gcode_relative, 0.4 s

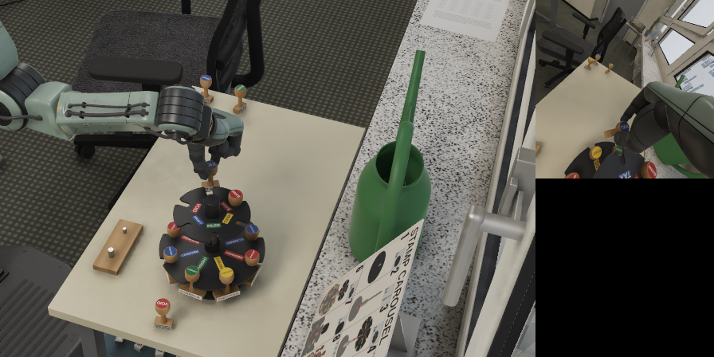R 549 174 919, 0 1 -100, 1 100 1, 11, tips 20 34 149, 22 74 150, 8 54 76, -13 50 68. Camera 1156 -827 2032, -31 64 -70, 88 47 4

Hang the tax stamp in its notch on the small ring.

G91 G1 X4.7 Y-19.1 Z9.8 A-0.1 B0.1 C-1.6 S0.0
